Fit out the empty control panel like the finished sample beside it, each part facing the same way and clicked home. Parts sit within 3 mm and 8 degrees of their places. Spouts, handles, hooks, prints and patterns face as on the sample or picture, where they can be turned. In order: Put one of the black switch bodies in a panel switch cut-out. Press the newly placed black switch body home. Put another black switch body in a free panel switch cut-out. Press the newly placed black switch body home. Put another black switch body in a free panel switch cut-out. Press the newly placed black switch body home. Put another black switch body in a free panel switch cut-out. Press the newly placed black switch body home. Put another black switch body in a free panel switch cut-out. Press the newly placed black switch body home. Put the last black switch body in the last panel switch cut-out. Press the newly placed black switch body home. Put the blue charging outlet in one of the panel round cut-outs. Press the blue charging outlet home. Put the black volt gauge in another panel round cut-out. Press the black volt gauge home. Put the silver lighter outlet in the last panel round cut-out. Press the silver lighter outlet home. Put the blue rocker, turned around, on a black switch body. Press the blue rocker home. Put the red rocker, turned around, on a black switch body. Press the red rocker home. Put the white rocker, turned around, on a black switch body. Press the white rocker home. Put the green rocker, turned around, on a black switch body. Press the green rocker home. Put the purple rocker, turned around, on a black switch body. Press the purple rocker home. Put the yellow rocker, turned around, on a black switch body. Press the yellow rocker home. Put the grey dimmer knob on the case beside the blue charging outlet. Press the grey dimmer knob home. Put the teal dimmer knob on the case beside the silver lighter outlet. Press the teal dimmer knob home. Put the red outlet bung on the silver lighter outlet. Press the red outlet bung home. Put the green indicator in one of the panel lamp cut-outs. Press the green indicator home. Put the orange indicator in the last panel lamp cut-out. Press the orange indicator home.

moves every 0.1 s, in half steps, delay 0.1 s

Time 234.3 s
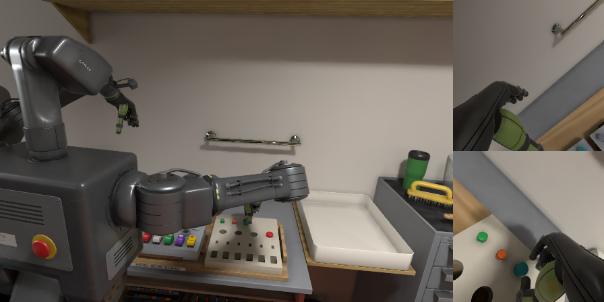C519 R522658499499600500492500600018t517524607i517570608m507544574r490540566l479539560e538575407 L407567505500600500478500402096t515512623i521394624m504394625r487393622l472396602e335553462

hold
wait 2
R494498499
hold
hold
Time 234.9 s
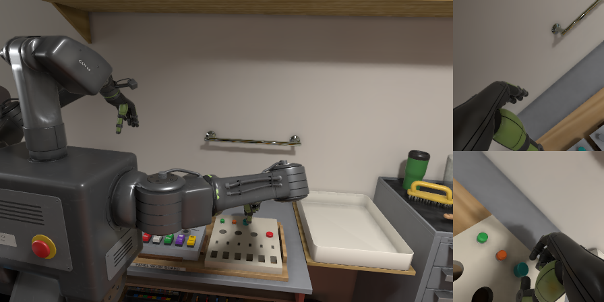C519 R521658499499600500492500600018t517524607i517570608m507544574r490540566l479539560e538575407 L407567505500600500478500402096t515512623i521394624m504394625r487393622l472396602e335553462

R498496496
hold
R500500498
R498510498
R498520498
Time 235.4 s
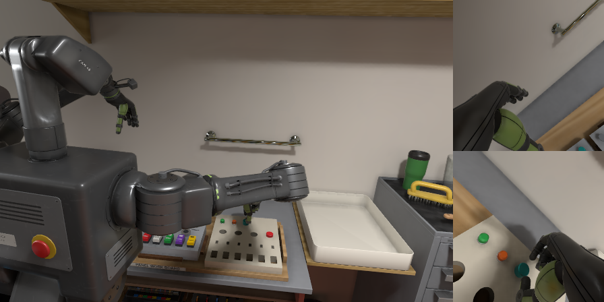C519 R521658499499600500492500600018t517524607i517570608m507544574r490540566l479539560e538575407 L407567505500600500478500402096t515512623i521394624m504394625r487393622l472396602e335553462

R498524498
R498520498
R498510496
R498500498
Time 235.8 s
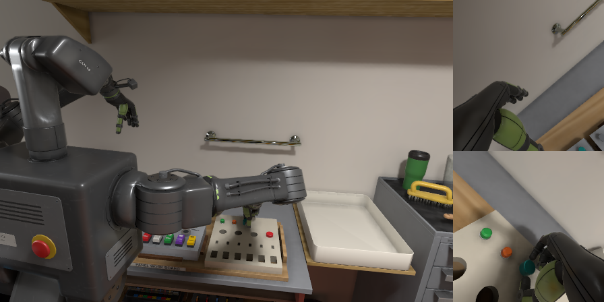C519 R521663499499600500492500600018t517524607i517570608m507544574r490540566l479539560e537578408 L407567505500600500478500402096t515512623i521394624m504394625r487393622l472396602e335553462

hold
hold
Rt500504500i500495500
hold
Ri501495500
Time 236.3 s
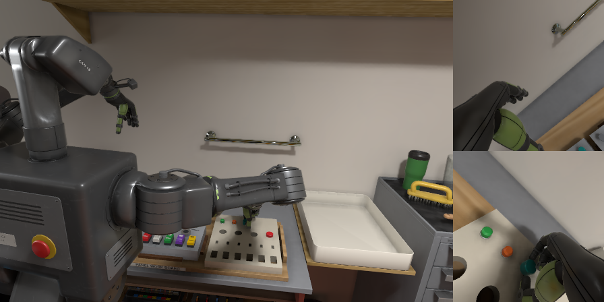C519 R521663499499600500492500600015t517526607i517567608m507544574r490540566l479539560e537578408 L407567505500600500478500402096t515512623i521394624m504394625r487393622l472396602e335553462

Rt501502500i501495500
Rt500498499i500499499
Rt500501498i500497498m500500499r500500499l500501499
Rt500505498i501495497m500500497r500500497l501500497
Rt501507498l501500497
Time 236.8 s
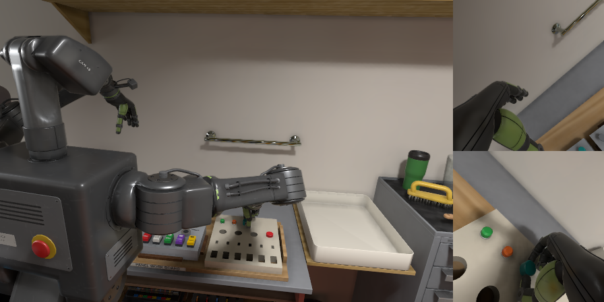C519 R521663499499600500492500600013t517526606i518564607m507544574r490540566l479539559e537578408 L407567505500600500478500402096t515512623i521394624m504394625r487393622l472396602e335553462

Rt501506498i501494498m500500497r500500497l501500497
Rt501506498i501493497m500500497r500500497l500500497
Ri501492497m500500497r500500497
Rm500500497r500500497l500500498
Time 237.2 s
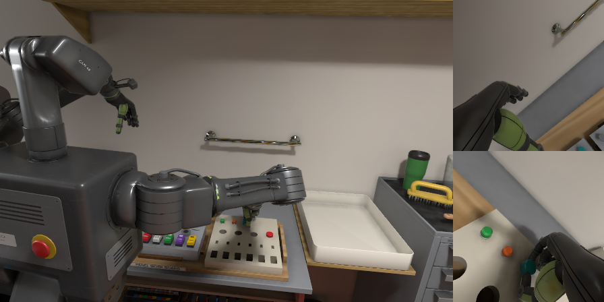C519 R521663499499600500492500600010t518529606i518564608m507544570r490540562l479539555e537578408 L407567505500600500478500402096t515512623i521394624m504394625r487393622l472396602e335553462

Rt499505498m500500497r500500497l500501498
hold
R498496498m500500497r500501498l500501498
R498492498
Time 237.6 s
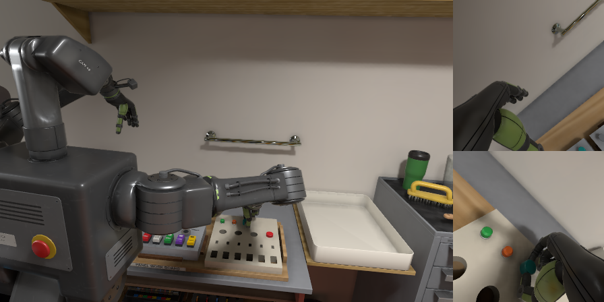C519 R521663499499600500492500600010t518529606i518564608m507544566r490540558l479540553e537578408 L407567505500600500478500402096t515512623i521394624m504394625r487393622l472396602e335553462

R498486498
R496482496m500501498r499501499l500501499e500490502
R488468495e502478500
R473454492
